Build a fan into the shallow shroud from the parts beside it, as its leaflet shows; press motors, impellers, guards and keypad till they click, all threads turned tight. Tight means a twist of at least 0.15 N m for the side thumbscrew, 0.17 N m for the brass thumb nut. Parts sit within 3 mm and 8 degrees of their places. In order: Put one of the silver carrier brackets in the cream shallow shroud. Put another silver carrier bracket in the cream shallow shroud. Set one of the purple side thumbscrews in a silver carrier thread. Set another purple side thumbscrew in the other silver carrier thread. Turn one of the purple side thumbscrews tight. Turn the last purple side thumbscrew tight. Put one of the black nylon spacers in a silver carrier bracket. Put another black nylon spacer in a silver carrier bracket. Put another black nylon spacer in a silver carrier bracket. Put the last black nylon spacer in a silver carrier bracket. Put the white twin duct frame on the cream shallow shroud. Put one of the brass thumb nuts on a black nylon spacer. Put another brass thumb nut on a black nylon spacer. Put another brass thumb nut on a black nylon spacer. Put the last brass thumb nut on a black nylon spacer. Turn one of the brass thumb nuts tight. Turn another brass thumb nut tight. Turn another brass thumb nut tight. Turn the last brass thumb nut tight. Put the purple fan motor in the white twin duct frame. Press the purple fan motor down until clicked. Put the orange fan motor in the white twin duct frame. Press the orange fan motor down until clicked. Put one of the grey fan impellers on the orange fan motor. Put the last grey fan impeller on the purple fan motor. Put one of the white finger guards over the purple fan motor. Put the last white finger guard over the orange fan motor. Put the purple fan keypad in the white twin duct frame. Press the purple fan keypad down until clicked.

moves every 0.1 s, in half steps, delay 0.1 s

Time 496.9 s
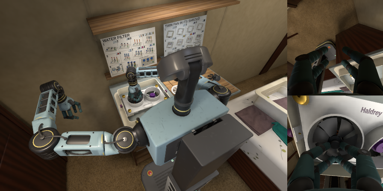C546 R475689421506599488586501551019t518483631i519517631m481507627r481495627e548632420 L386667374517598499508500600032t519524631i519476631m481476631r481524631e407618304

R504496499500500500500t500496500i500504500m500504500r500496500
Rt500494499i500506499m500508501r500491501
R502496499500502500500t500500499i500501500m500505502r500494502
R504478499500500500500t500498500i500503500m500509503r500490503
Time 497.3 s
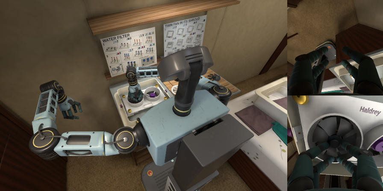C546 R475688421507599488586500551028t518477631i519522631m481512628r481489628e548632420 L386667374517599499509500600032t519524631i519476631m481476631r481524631e407618304

R510460501m500509502r500491502
R534456510502506501500r500491502
R564466523502518501500i500501500m500505501
R599478538502532501500m500503501
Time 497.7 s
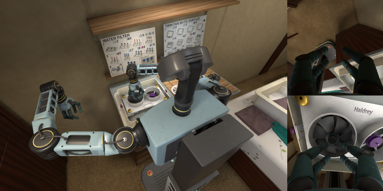C546 R478683422507599489587500549031t518476631i519523631m481521630r481479631e550630421 L385667374517598499508500600032t519524631i519476631m481476631r481524631e407618304

R627488551502542499500
R642494555502548499500r500499500
R648498557502552499500
R650502558502552499500
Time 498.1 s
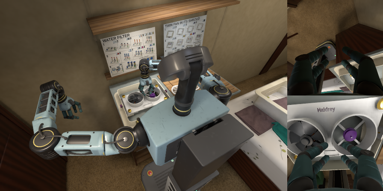C546 R498681431503599490596500527031t518476631i519524631m481523631r481477631e569629427 L386667374517598499508500600032t519524631i519476631m481476631r481524631e407618304

R650504558502552499500
R652506558502552499500
R652506558501552498500
R652508558501552498500
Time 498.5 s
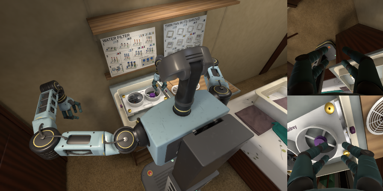C546 R522681441500600491600500497031t518476631i519524631m481523631r481477631e594629427 L386667374517598499508500600032t519524631i519476631m481476631r481524631e407618304

R652508558501552498500
R650510558501550498500
R650510558500548500500
R650510558500548500500
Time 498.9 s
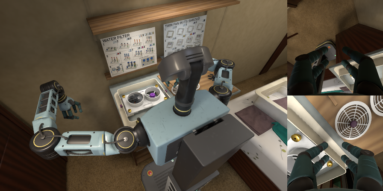C546 R547683451497600491595500468031t518476631i519524631m481523631r481477631e614630420 L386667374517598499508500600032t519524631i519476631m481476631r481524631e407618304

R650510558500548500500
R650512558500546500500
R648514557500544500500
R647514559500542500500
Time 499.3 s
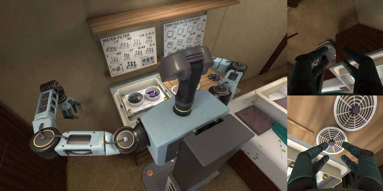C546 R572685462494599492582500443031t518476631i519524631m481523631r481477631e627629411 L386667374517598499508500600032t519524631i519476631m481476631r481524631e406618304

R647512559500540500500
R646514557501536498500
R644514556501534498500
R635516551501528498500
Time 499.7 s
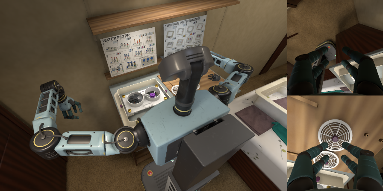C546 R596687472492599493567500426031t518476631i519524631m481523631r481477631e632629406 L386667374517599499508500600032t519524631i519476631m481476631r481524631e407618304

R623514548500522500500e489496515
R601514539501514498500e482498520
R580510533502510499500
R549506519
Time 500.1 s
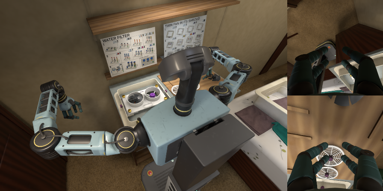C546 R616690480490599493557500418031t518476631i519524631m481523631r481477631e631629407 L386667374517599499508500600032t519524631i519476631m481476631r481524631e406618304

hold
hold
hold
hold
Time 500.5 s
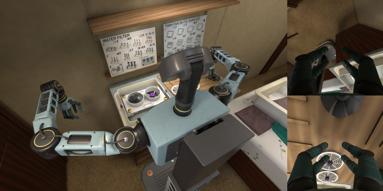C546 R621690482490599494556501417031t518476631i519524631m481523631r481477631e629630409 L386667374517599499508500600032t519524631i519476631m481476631r481524631e406618304

hold
hold
R498498499
R496498499
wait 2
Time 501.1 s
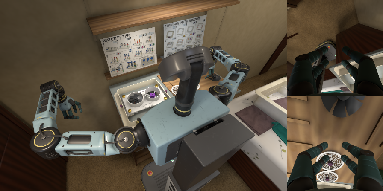C546 R620690482491599494556501417031t518476631i519524631m481523631r481477631e629630409 L386667374517599499508500600032t519524631i519476631m481476631r481524631e407618304

hold
hold
B500496500
B499485500
B498469500
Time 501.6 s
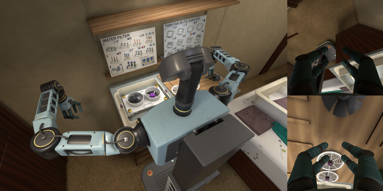C546 R620690482491599494556501417031t518476631i519524631m481523631r481477631e630630409 L386667374517598499508500600032t519524631i519476631m481476631r481524631e407618304

B497456500
B497449500
R508504502 B497449500
R498498499 B497457501
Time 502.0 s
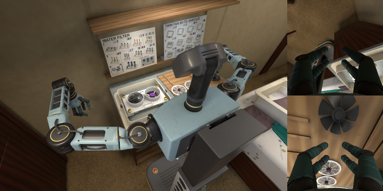C546 R636690488491599494556501417031t518476631i519524631m481523631r481477631e644630415 L401667380517599499508500600032t519524631i519476631m481476631r481524631e422618310

B498470501
hold
hold
hold
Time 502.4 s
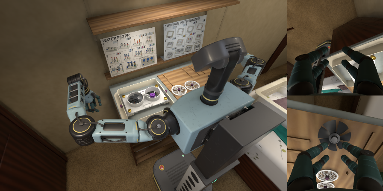C546 R649691494490599494556501417031t518476631i519524631m481523631r481477631e657629420 L414666385517599498508500600032t519524631i519476631m481476631r481524631e434618315

hold
hold
hold
hold
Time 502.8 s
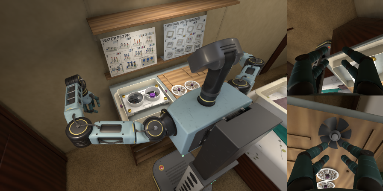C546 R647690493491599494556501417031t518476631i519524631m481523631r481477631e656630420 L412667384517598499508500600032t519524631i519476631m481476631r481524631e434618314

hold
hold
R497514497
R497532497
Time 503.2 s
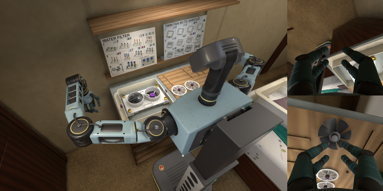C546 R647690493491599494556501417031t518476631i519524631m481523631r481477631e656630420 L413667384517599499508500600032t519524631i519476631m481476631r481524631e434618315

R497550497
R496554499t500506500i500495500m500495500r500505500
R499548498501500498500
R499536498t501506500i500495500m500495500r500505500
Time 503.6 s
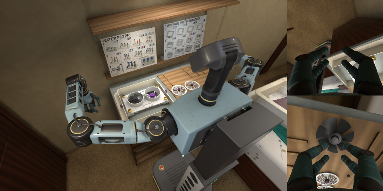C546 R646697493491599494556500417029t518477631i519523631m481522631r481478631e655631421 L413667384517599499508500600032t519524631i519476631m481476631r481524631e434618315

R501522498t501505500i500495500m500495500r500505500
Rt500503499i500497499m500497499r500503499
Rt500506497i500492497m500493497r500507497
Rt500508497i500488496m500491497r500509497
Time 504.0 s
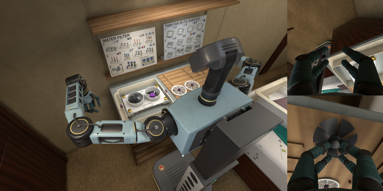C546 R646702493492599494556500417020t519482632i519519632m481516631r481484631e654633421 L413667384517599499508500600032t519524631i519476631m481476631r481524631e434618315

Rt500508497i500488496m500491497r500509497
Rt500509497i500486495m500492497r500507497
R497488495r500504498
R492468493500498500500m500497499
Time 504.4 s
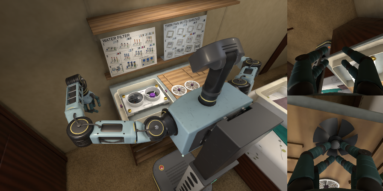C546 R646702493492600494556500417019t519483631i519518631m481507628r481492628e654633421 L413667384517599499508500600032t519524631i519476631m481476631r481524631e434618315

R469446484500492500500
R437434473502482501500
R402434458502472501500
R374442447502462501500
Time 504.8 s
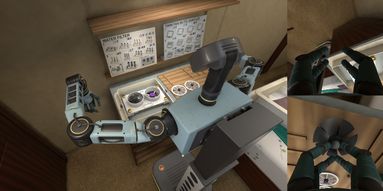C546 R642695491492600494559500420019t519483631i519518631m481506628r481493627e657631419 L413667384517599499508500600032t519524631i519476631m481476631r481524631e434618315

R357452440500456500500
R350462436501452498500
R346468434500452500500
R347474433500452500500
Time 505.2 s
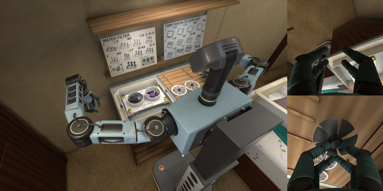C546 R620687482494600494577501436019t519483631i519518631m481506628r481493627e659629417 L413667384517599499508500600032t519524631i519476631m481476631r481524631e434618315

R347478433500450500500e458496542
R347482433500450500500e445494550
R346484435498450499500e433494555
R344486434498450501500
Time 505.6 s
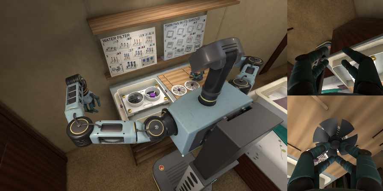C546 R595683471497600494592500460018t519483631i519518631m481506628r481493627e653629423 L413667384517599499508500600032t519524631i519476631m481476631r481524631e434618315

R344486434498450501500
R345488432498450501500
R347490433498450501500
R347492433498450501500
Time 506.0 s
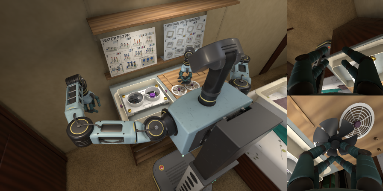C546 R569681460500600493599499488018t519483631i519518631m481506628r481493627e638628432 L413667384517599499508500600032t519524631i519476631m481476631r481524631e434619315

R347494433499450502500
R347496433499452502500e358492526
R348496435498452501500e356490513
R348498435498452501500e346494499
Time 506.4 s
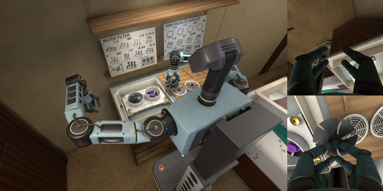C546 R543680449503600492599499517018t519483631i519518631m481506628r481493627e617628439 L413667384517599499508500600032t519524631i519476631m481476631r481524631e434619314

R356498437498454501500
R367500441499458502500
R393508453499468502500
R424520467499478504500
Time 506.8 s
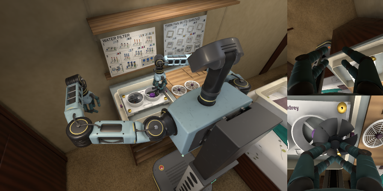C546 R518679438506599491590498543018t519483631i519518631m481506628r481493627e592627437 L413667384517599499508500600032t519524631i519476631m481476631r481524631e434618314

R456526480499488504500
hold
hold
hold
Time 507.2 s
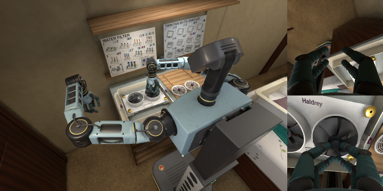C546 R508683434506599491586500552018t519483631i519518631m481506628r481493627e581629434 L413667384517599499508500600032t519524631i519476631m481476631r481524631e434618314

hold
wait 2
R504498499
R506498500
hold
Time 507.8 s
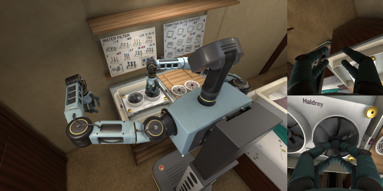C546 R507683434505599491586500552018t519483631i519518631m481506628r481493627e581629434 L413667384517598499508500600032t519524631i519476631m481476631r481524631e434618314

hold
hold
R503510497501500498500
R505518497
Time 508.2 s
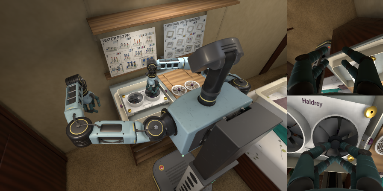C546 R508683434505599491586500552018t519483631i519518631m481506628r481493627e582629434 L413667384517598499508500600032t519524631i519476631m481476631r481524631e434618314

R505522497
R504520499
R502516499i501485495
R502514499
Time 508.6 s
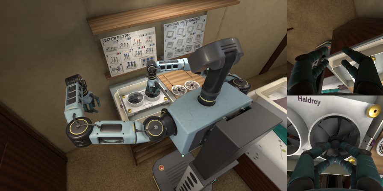C546 R508687434506599491586499552018t519483631i519518631m481506628r481493627e581630434 L413667384517598499508500600032t519524631i519476631m481476631r481524631e434618314

R502510499
hold
hold
hold
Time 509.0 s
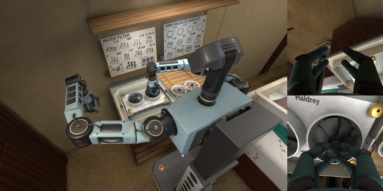C546 R508689434506599491586499552018t519483631i519518631m481506628r481493627e581631434 L413667384517598499508500600032t519524631i519476631m481476631r481524631e434618314

R502504499t500510497i501483493m500496498r500504498
R502510499t500512496i501480492m500493497r500507497
R502516499i501479491m500492496r500508497
R502522499i501479491
R502526499i501479491
R504530499t500513495i500480492
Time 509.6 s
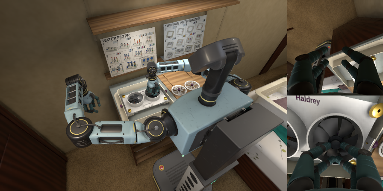C546 R508689434505600492586500552018t519484630i519518631m481506627r481494627e581632434 L413667384517599499508500600032t519524631i519476631m481476631r481524631e434618315

hold
hold
hold
R504518501
R504508501
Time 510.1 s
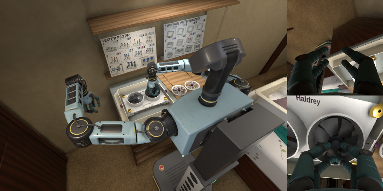C546 R508689433505600493586500552018t519484630i519518630m481506627r481494627e582632434 L413667384517599499508500600032t519524631i519476631m481476631r481524631e434618315

R504500501
R504494499
R504494499
hold
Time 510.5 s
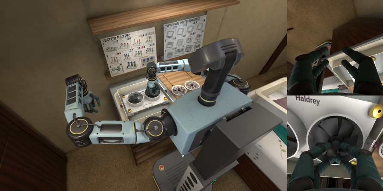C546 R508689434506599492586499552018t519484630i519518630m481506627r481494627e581632434 L413667384517598499508500600032t519524631i519476631m481476631r481524631e434618315

hold
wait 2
R502496499500502500500t500507498i500490497m500496498r500504498
R502496499500504500500t499500500i500500499m500499500r500499500
R502496499500502500500t500498500i500502500m500502500r500498500
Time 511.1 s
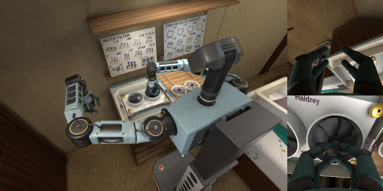C546 R508689434506599491586499552018t519484630i519518631m481506627r481494627e581632434 L413667384517598499508500600032t519524631i519476631m481476631r481524631e434618314

R504498499500498500500t500496500i500504500m500504500r500496500
R504498499500498500500t500495500i500505500m500510501r500491501
R502496499500502500500t500498500i500502500m500508502r500493502
R502478499500502500500t500499500m500510502r500491502
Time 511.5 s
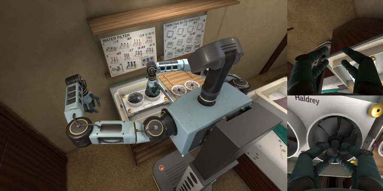C546 R508688434507599491586499551026t518479631i519522631m481510628r481489628e581631434 L413667384517598499508500600032t519524631i519476631m481476631r481524631e434618314

R508460500500500500500m500508502r500493502
R534456510502504501500t500499500r500494502
R566464522502512501500m500504501
R604478538502524501500r500497501
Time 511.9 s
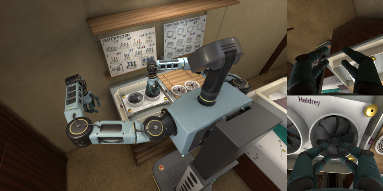C546 R509684434506599491586499550028t518478631i519523631m481520630r481480630e583629434 L413667384517598499508500600032t519524631i519476631m481476631r481524631e434618314

R630490548499532502500
R645500552500536500500
R651506554498538499500
R653510555498538499500
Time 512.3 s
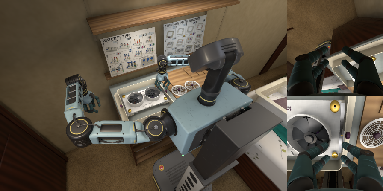C546 R528681442504600492593500536029t518477631i519523631m481522631r481478631e603629439 L413667384517598499508500600032t519524631i519476631m481476631r481524631e434618314

R653514555498538499500
R653516555499536498500
R653518555499534498500
R653520555499532498500
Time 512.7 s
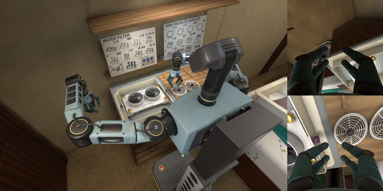C546 R553683451501600490599500515029t518477631i519523631m481522631r481478631e626630437 L413667384517598499508500600032t519524631i519476631m481476631r481524631e434618314

R651522554500530500500
R641524551500526500500
R628524545501522498500
R606520536501514498500
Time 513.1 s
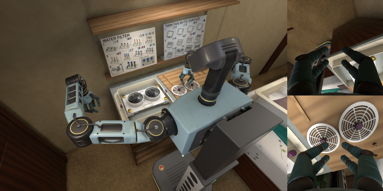C546 R578687461499599490600501497029t518477631i519523631m481522631r481478631e645631429 L413667384517598499508500600032t519524631i519476631m481476631r481524631e434618314

R583518529501510498500
R551510518
hold
hold
